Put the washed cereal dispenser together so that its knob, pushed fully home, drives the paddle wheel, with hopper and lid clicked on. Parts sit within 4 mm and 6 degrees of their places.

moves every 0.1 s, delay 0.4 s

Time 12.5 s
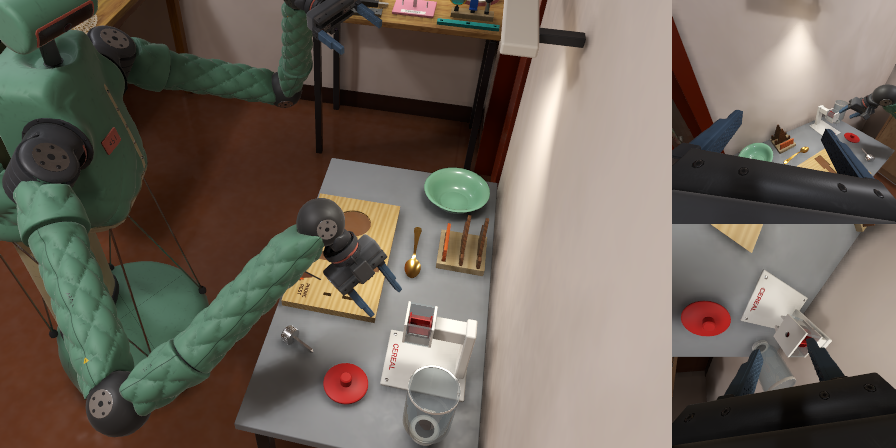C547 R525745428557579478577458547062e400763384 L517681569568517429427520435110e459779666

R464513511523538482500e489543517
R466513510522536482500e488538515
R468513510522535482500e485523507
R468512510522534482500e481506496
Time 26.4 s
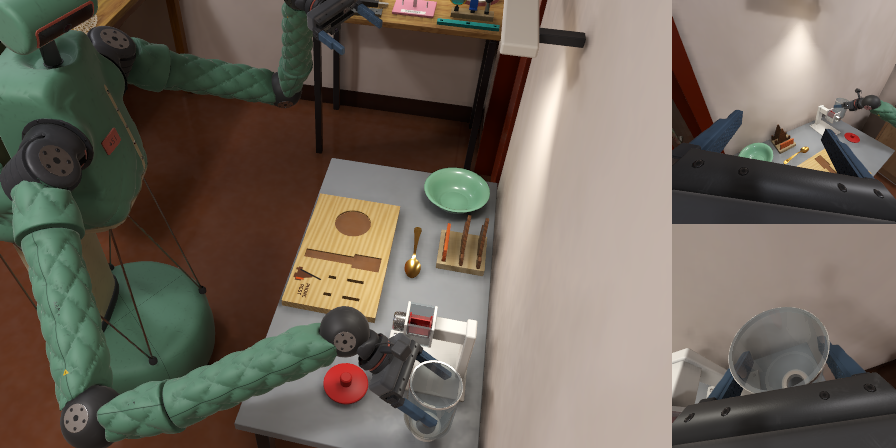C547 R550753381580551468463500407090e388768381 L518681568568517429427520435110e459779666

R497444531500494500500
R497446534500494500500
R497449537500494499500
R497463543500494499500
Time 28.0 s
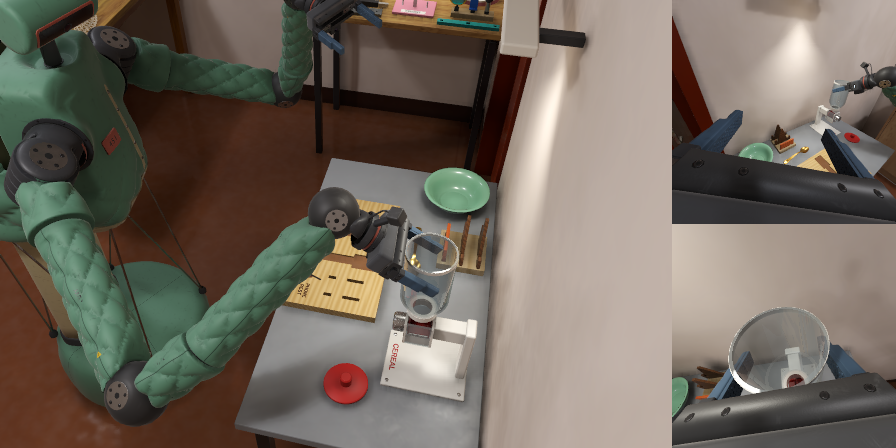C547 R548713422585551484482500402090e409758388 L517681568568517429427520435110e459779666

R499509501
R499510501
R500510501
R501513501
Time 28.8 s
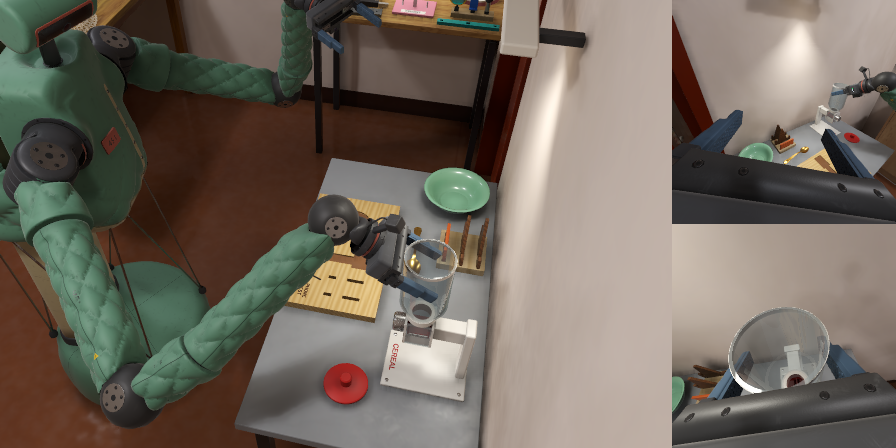C547 R548717422585550484482500402090e407761387 L517680569568517429427520435110e459779666

hold
R502517500
R501513501
R500507501
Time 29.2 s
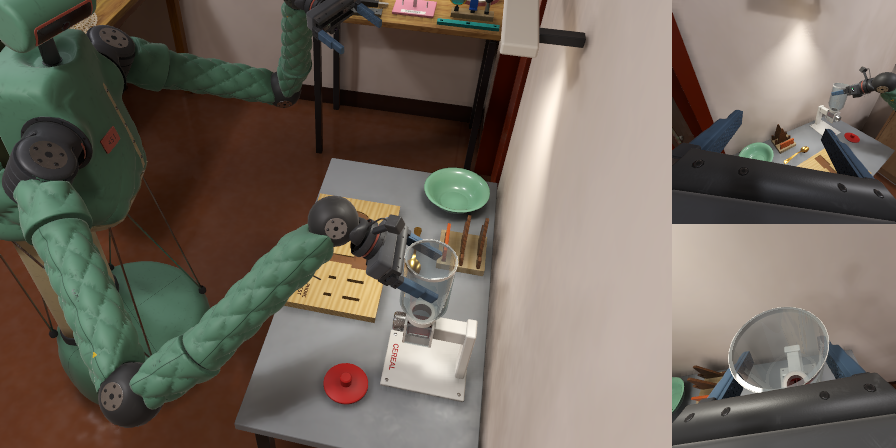C547 R548717422585549484482500402090e406761387 L517681569568517429427520435110e459780666

R499502501
R498498501
R498497501
hold
hold
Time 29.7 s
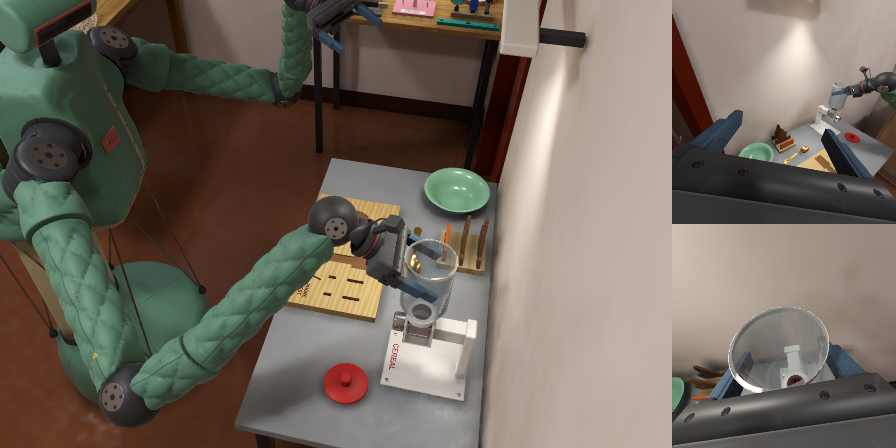C547 R548717422585549484482500402090e407761387 L518681569568517429427520435110e459780666

hold
hold
R499499501
R499500501500500502520
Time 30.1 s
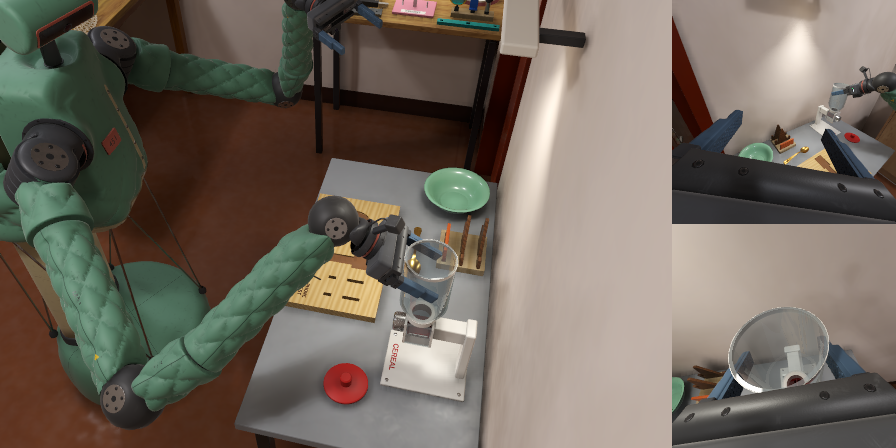C547 R548717422585549484482500402090e407761387 L518681568568517429427520435110e459779666

hold
hold
hold
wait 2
R490493503
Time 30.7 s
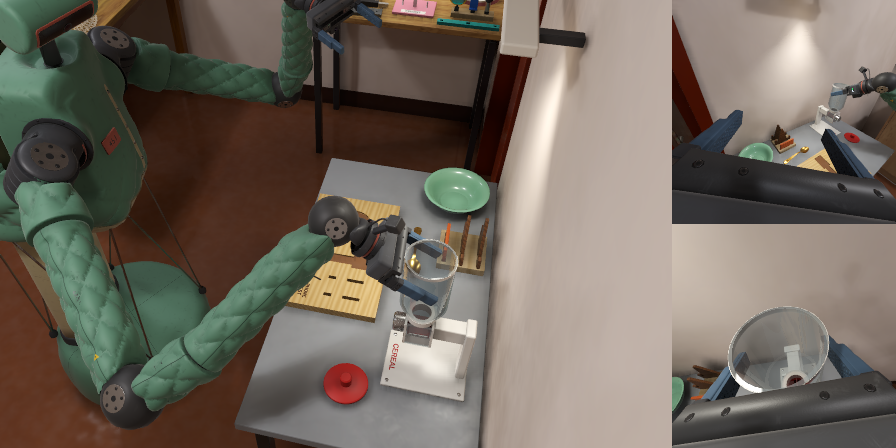C547 R548718422585550484482500402110e407761387 L517680569568517429427520435110e459779666

R480487505
R468480506
R461477508
R460483506500501500500
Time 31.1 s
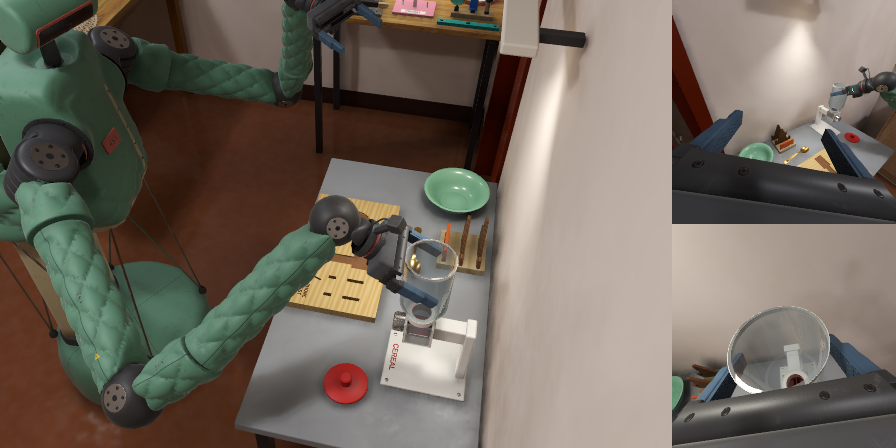C547 R548718422585551484482500402110e407761387 L518681569568517429427520435110e459779666

R465497504500503501460
R471518499501506502460
R474535496501509502460
R474546494501511502470
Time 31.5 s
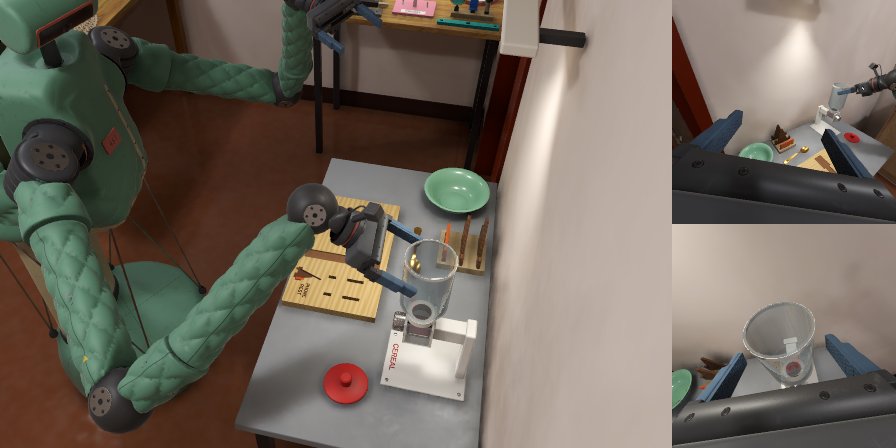C547 R537711424585551484481500402110e402758383 L517681568568517429427520435110e459779666

R472551493501512502500
R471551493500512502500
R471552493500512503500
R471553492501513502500e472505493
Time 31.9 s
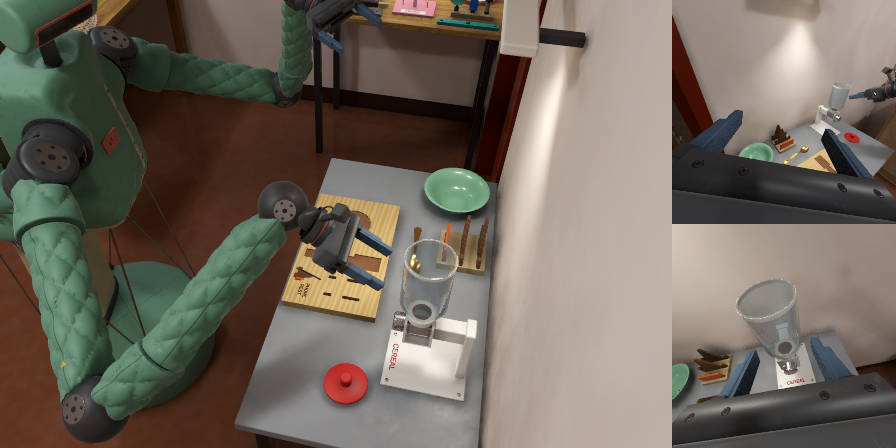C547 R524717424582552478474501404064e391758378 L518681569568517429427520435110e459779666

R472552492501513502500
R473551493500512502500
R476551493500511501500
R487548491500508501500
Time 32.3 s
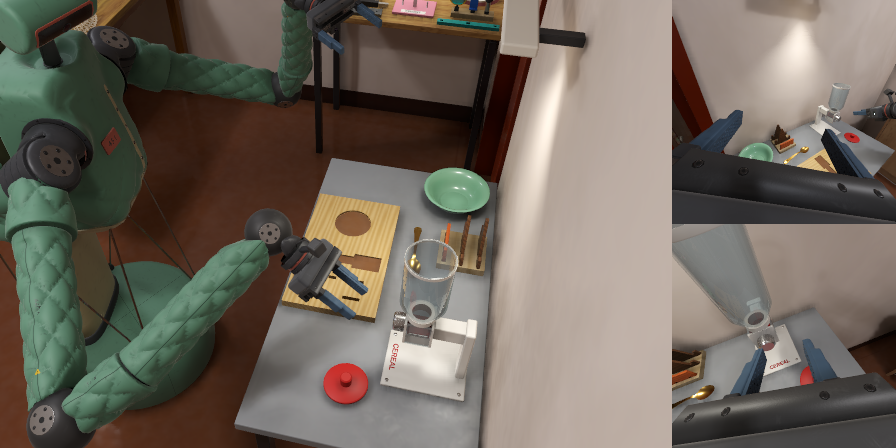C547 R512740421576555464457500410052e376761374 L517681569568517429427520435110e459779666

R498540490500505501500
R505530491
R507520493
R504508497
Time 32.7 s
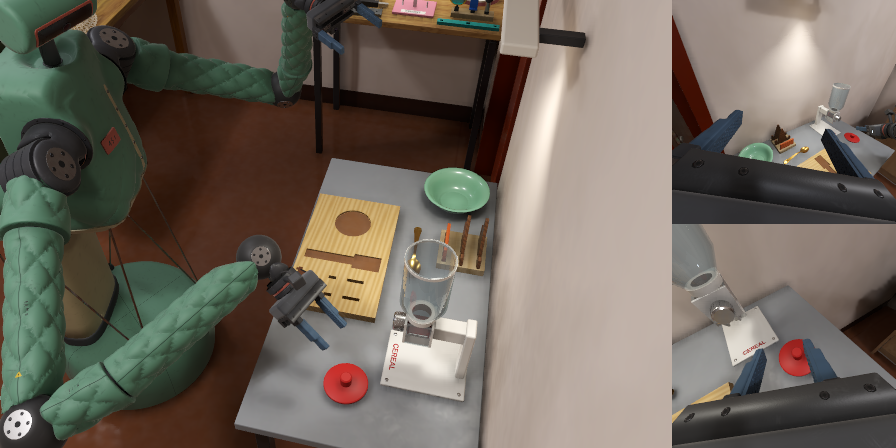C547 R501763417567556452442500419052e365761371 L517681569568517429427520435110e459779666

hold
R499498501
hold
hold
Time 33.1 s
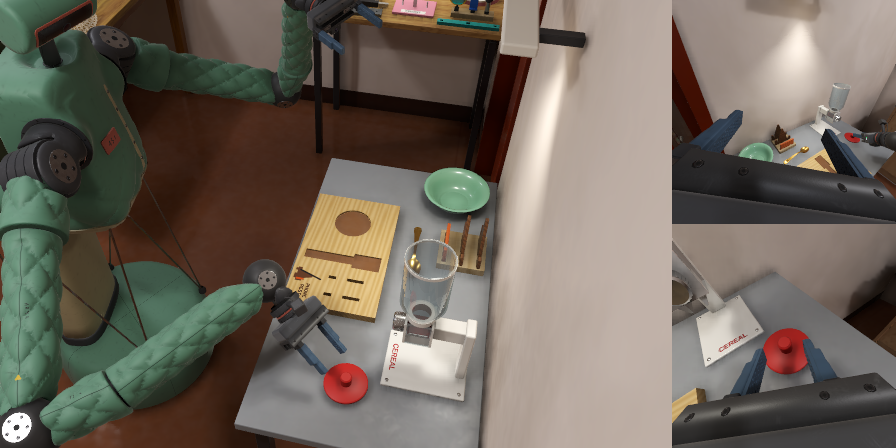C547 R502777413565557449438500421052e363765372 L518681568568517429427520435110e459779666

hold
hold
R500498501
hold
R499498501
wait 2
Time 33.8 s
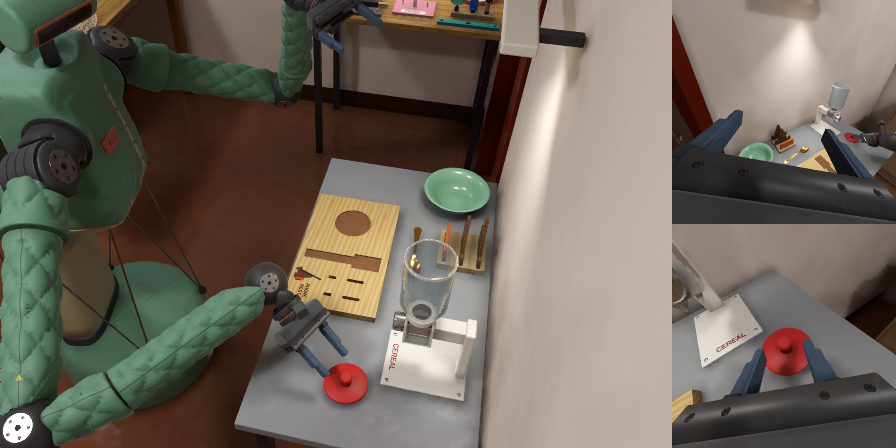C547 R503778413565557449438500421052e363765372 L518681568568517429427520435110e459779666

R503505498500500500490
R507512495
R509515494499500499500
R509513493
R508510494
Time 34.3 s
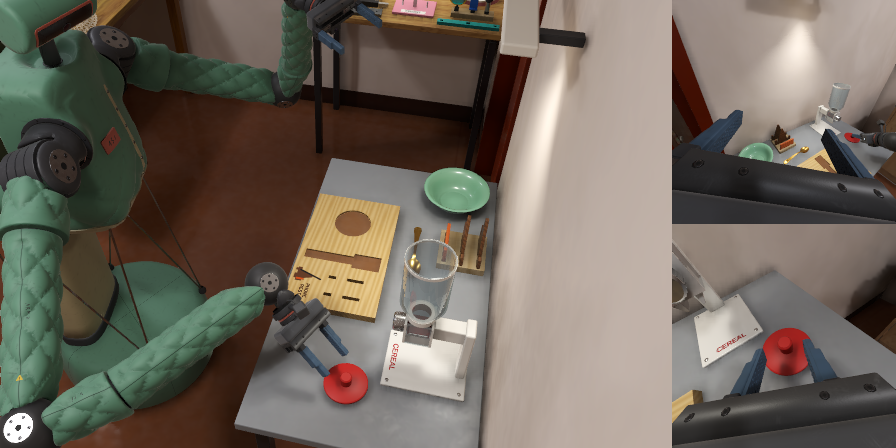C547 R503778413565557449438500421052e363765372 L517681569568517429427520435110e459779666

R507506495
R504502497
hold
hold
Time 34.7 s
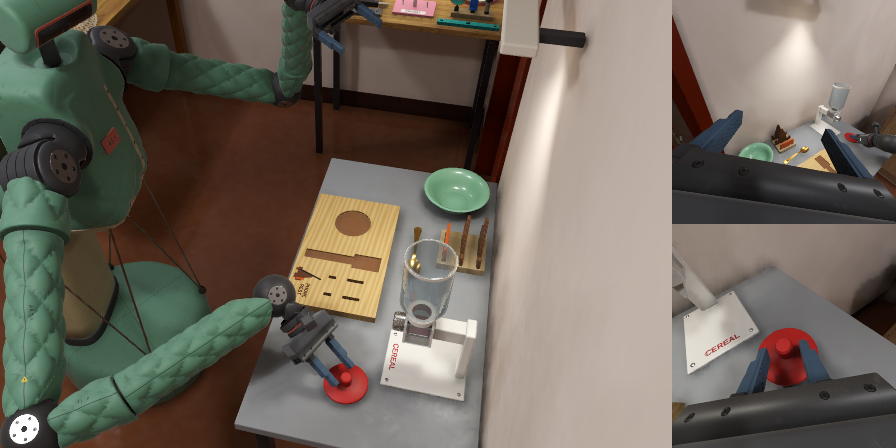C547 R507785410565556449438500421042e364769373 L518681568568517429427520435110e459779666

R498498501500500500460
R499498501500500500460
R499498500500500500460
R499498500500500500467
hold
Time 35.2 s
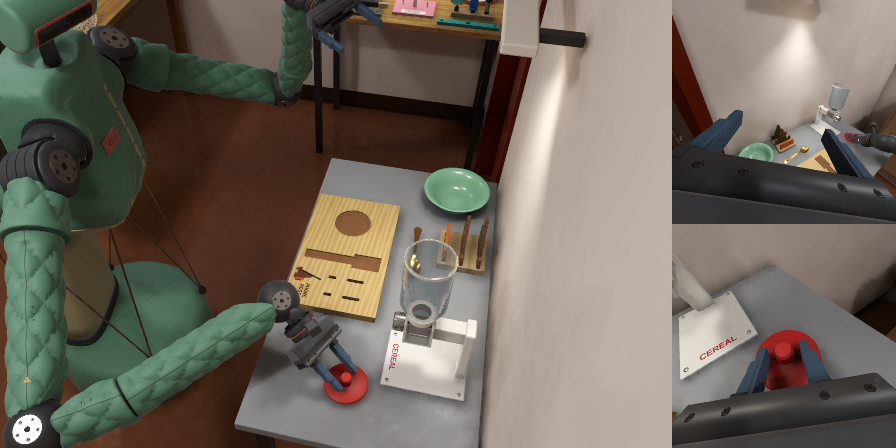C547 R509786408565556449438500421042e364770374 L517681569568517429427520435110e459779666

R499498501
hold
hold
R499487501
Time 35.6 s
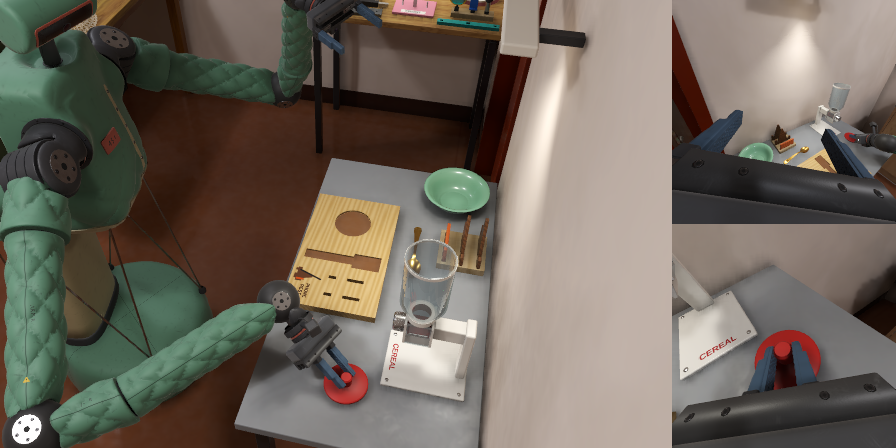C547 R509786408565556449438500421023e364770374 L518681569568517429427520435110e459779666

R499474501e508495500
R500459501500498500500
R500449502500496500500
R500440502500494500500
R500438502500492501500
R501438502501492501500
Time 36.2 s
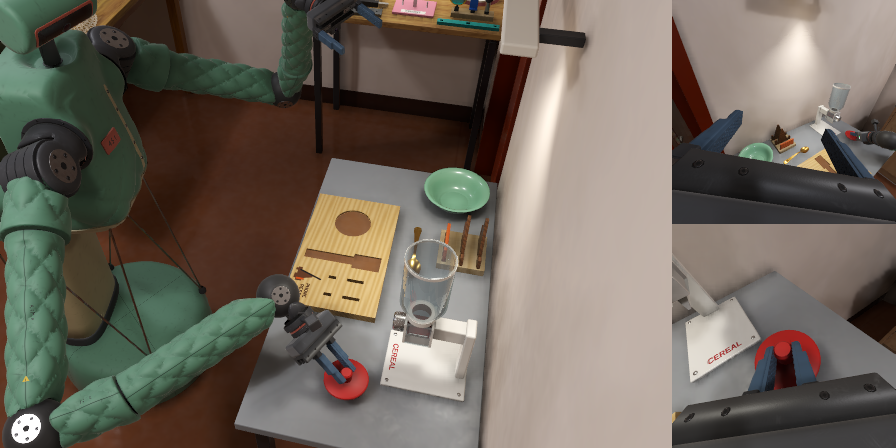C547 R509780408565556449439500421023e365768374 L518681568568517429427520435110e459779666

R501437503501492500500
R500437503500492499500
R500437502500492500500
R500437502500492500500
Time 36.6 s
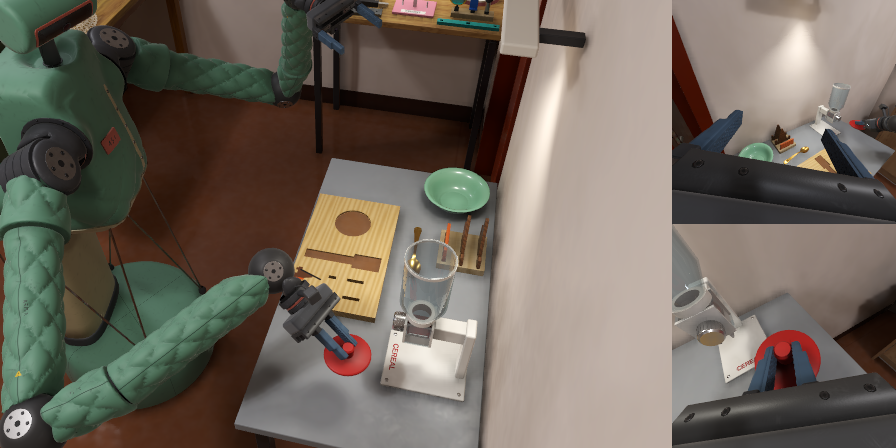C547 R509756409569557456446499416023e367760371 L517681569568517429427520435110e459779666

R501438503500491500500
R501436503499491499500
R501439503500492499500
R504445505500493499500
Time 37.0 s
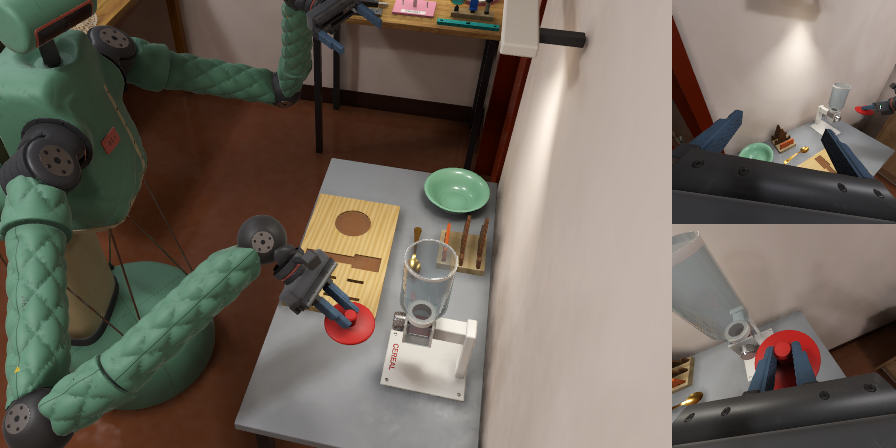C547 R510730409573558465456500410023e372754371 L518681569568517429427520435110e459779666

R511454507500493499500
R525468511499492499500
R537483515499493499500
R542494517500494499500
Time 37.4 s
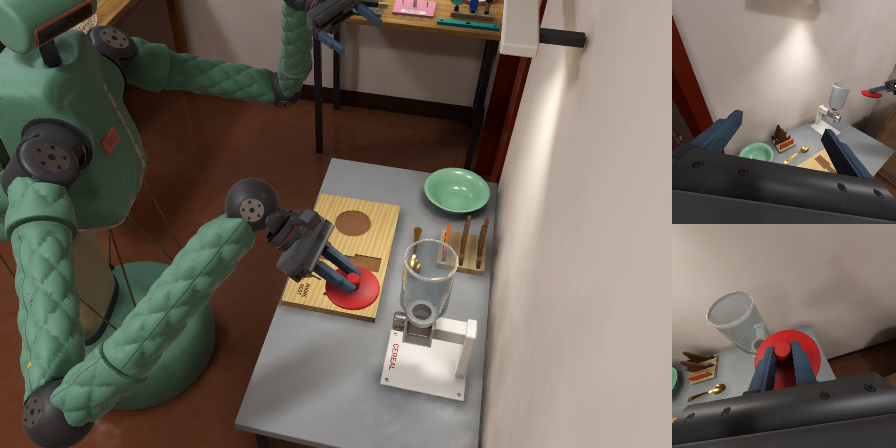C547 R511704410577558474468500405023e381749373 L518681569568517429427520435110e459779666

R539499516500496499500
R530501512
R520502509499499499500
R509500505
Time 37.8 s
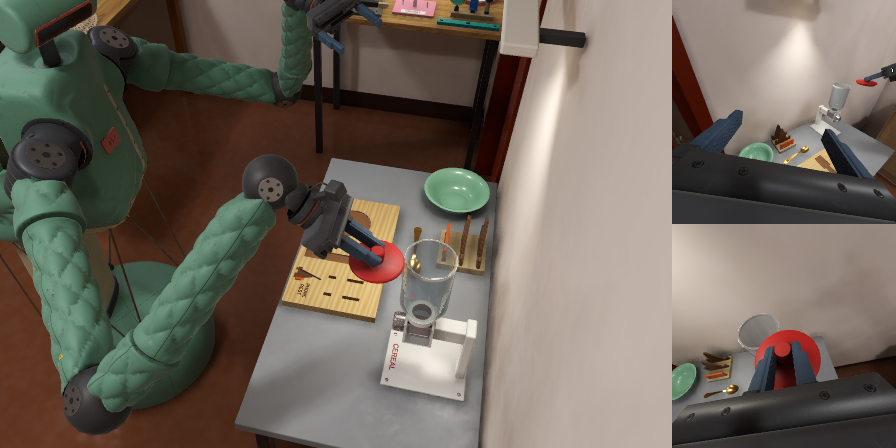C547 R523693415580557482478500402023e397747378 L518681569568517429427520435110e459779666

hold
R499498501
hold
R501499502
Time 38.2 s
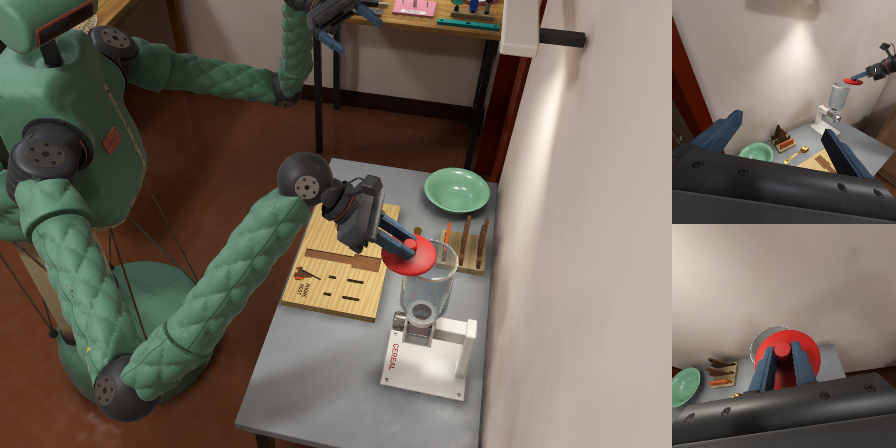C547 R535695419581556484481499402023e408748385 L518681568568517429427520435110e459779666

R507499504
R515500506
R520501509
R521502509
R513503506
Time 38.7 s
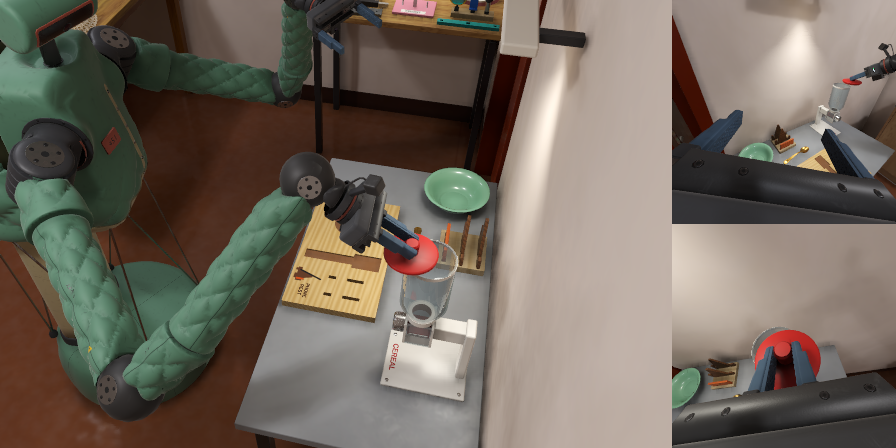C547 R536695419581556484481499402023e409749385 L517681569568517429427520435110e459779666

R506506504
R500508501
R499509501
R500511501501500500500
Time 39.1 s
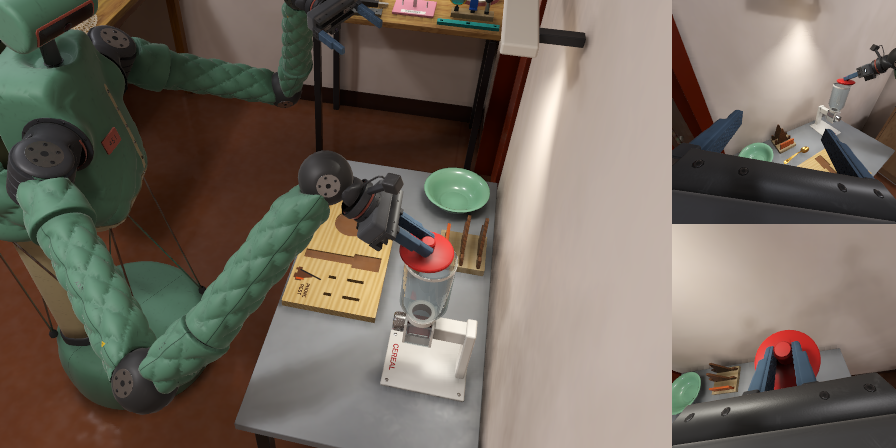C547 R544696422581557484481499402023e415749389 L518681569568517429427520435110e459779666

R501513501
R501514500
R503518500
R503519500
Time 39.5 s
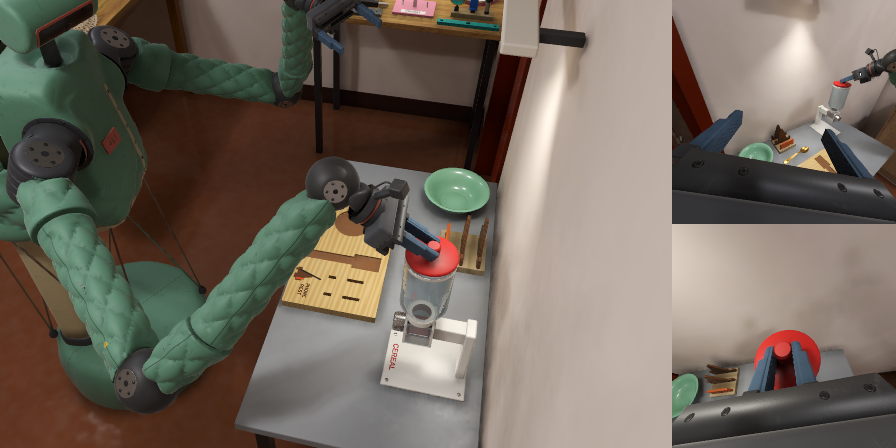C547 R545700422581556484481499402023e415751390 L517681568568517429427520435110e459779666

hold
hold
hold
R502510501
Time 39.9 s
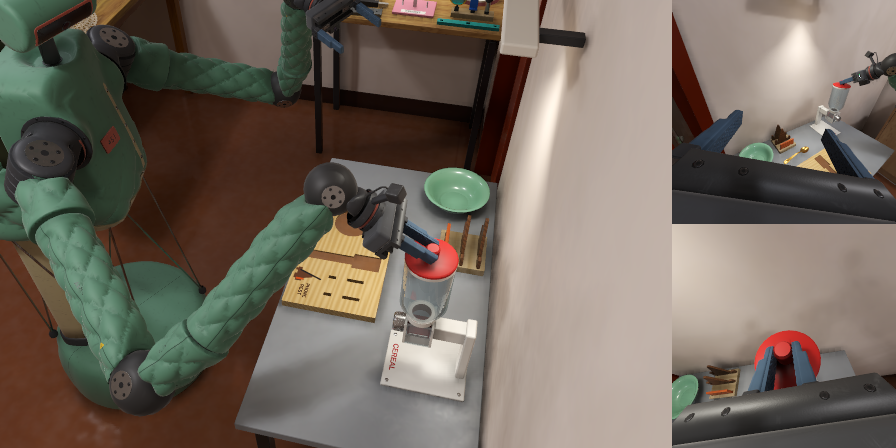C547 R545702422583554485482500402023e413753389 L517680569568517429427520435110e459779666

R500503501500500505519
R500501501
hold
hold
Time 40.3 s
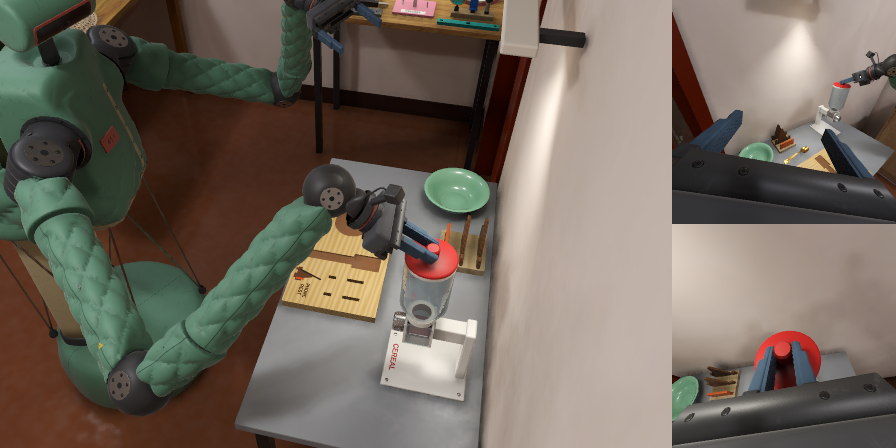C547 R545702422584553485482500402023e413753389 L517681569568517429427520435110e459780666

R497498503
R493491503
R488482504
R480471505
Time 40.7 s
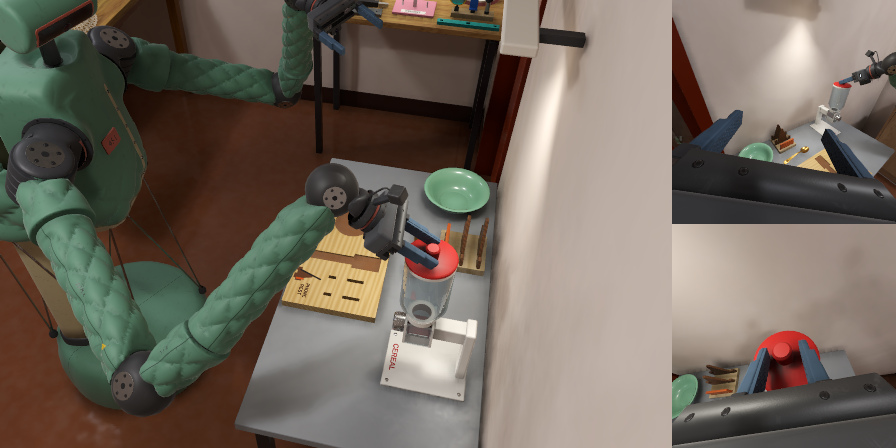C547 R546702422582555485482500402042e414752389 L518681568568517429427520435110e459779666

R473465507500500500538
R464466508
R457473509
R455477508
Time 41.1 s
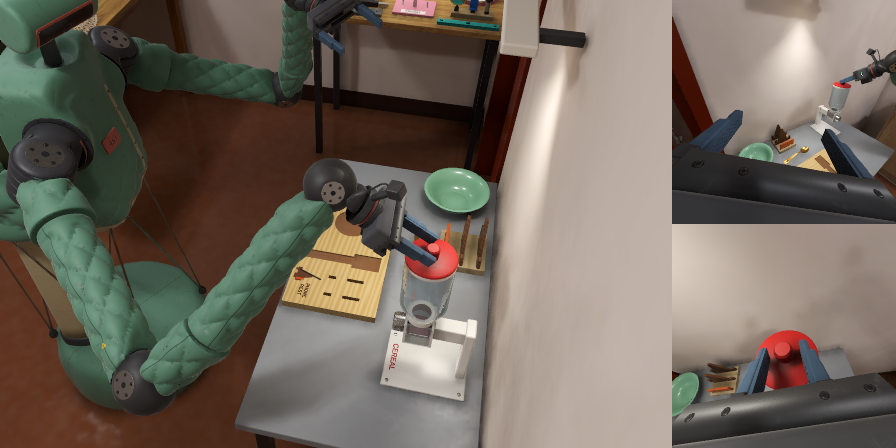C547 R544699422581556485482500402042e414750389 L518681568568517429427520435110e459779666

R457479508
R468485507
R478489505
R490495503
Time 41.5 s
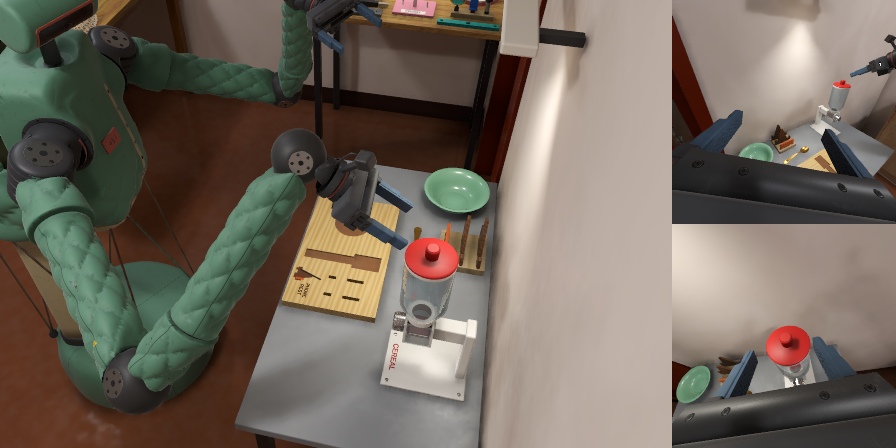C547 R530687425581556485482500402080e411745386 L517681569568517429427520435110e459779666

R496497502
hold
hold
hold
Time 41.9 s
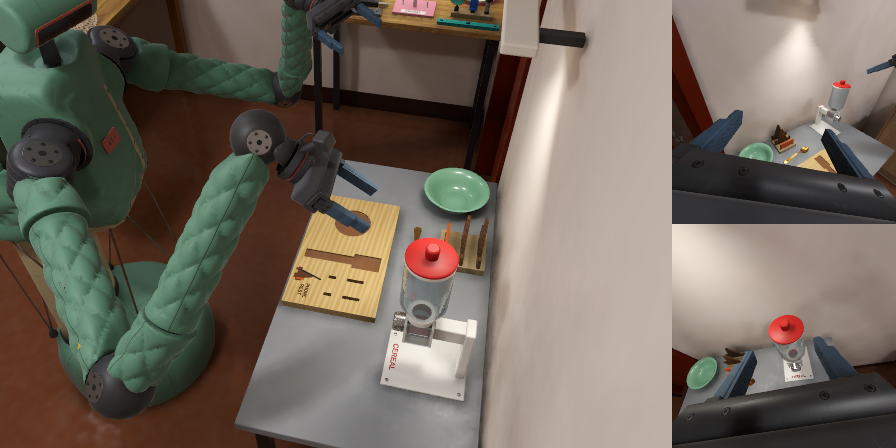C547 R516680428581556485482500402080e407742383 L517681569568517429427520435110e459779666

hold
hold
R498498502
hold
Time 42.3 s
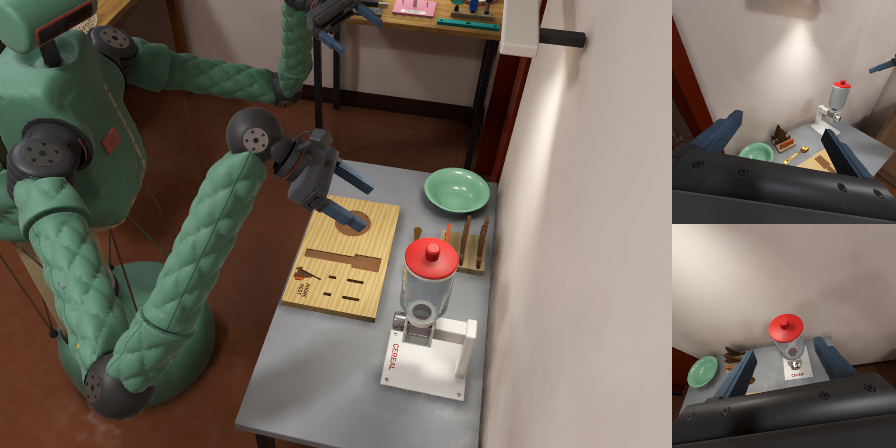C547 R515680428581556485482500402080e406742383 L518681568568517429427520435110e459779666

hold
hold
hold
hold
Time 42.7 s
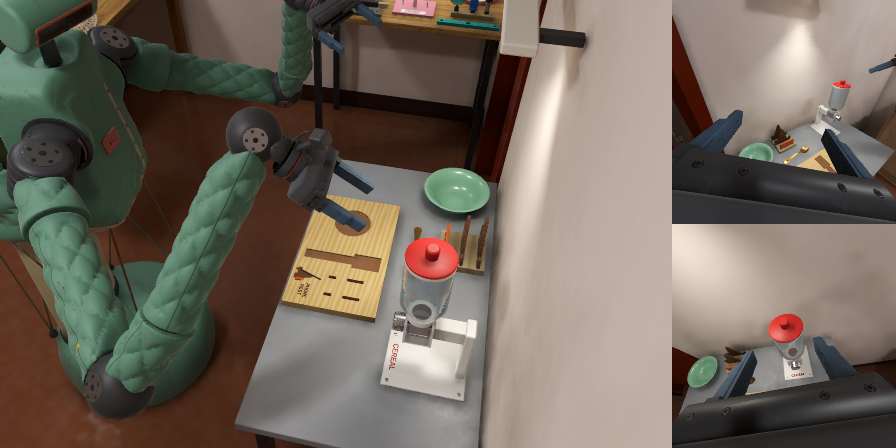C547 R515680428581556485482500402080e406741383 L518681568568517429427520435110e459779666

done
